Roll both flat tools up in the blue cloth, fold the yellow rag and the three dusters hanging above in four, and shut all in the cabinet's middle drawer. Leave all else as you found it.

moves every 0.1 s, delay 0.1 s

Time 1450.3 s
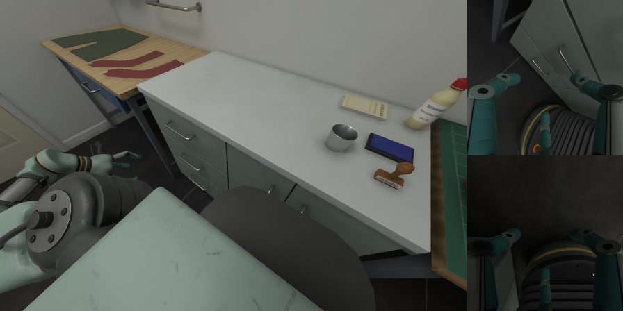C552 R604696192500600500410500457090t500447647i546526647m454527647e617583148 L392641342549574545555433550090t500553646i546474647m454474647e376583248 E534552

hold
hold
hold
hold
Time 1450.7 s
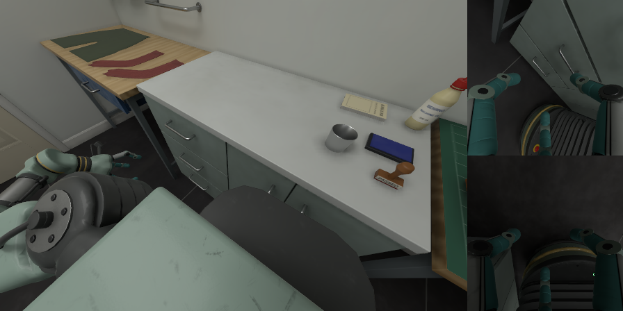C552 R604696192500600500410500457090t500447647i546526647m454527647e617583148 L392641342549574545555433550090t500553646i546474647m454474647e376583248 E534552

R501500500
hold
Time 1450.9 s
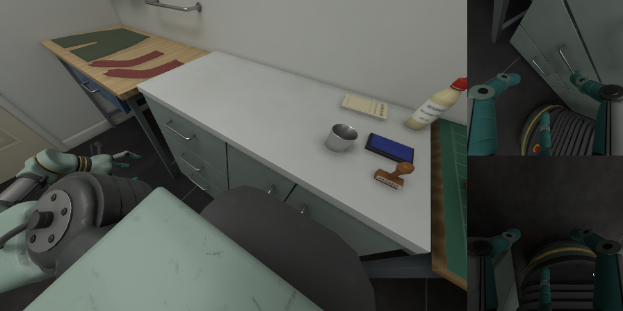C552 R604696192500600500410500457090t500447647i546526647m454527647e617583148 L392641342549574545555433550090t500553646i546474647m454474647e376583248 E534552

hold
hold
hold
hold
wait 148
done
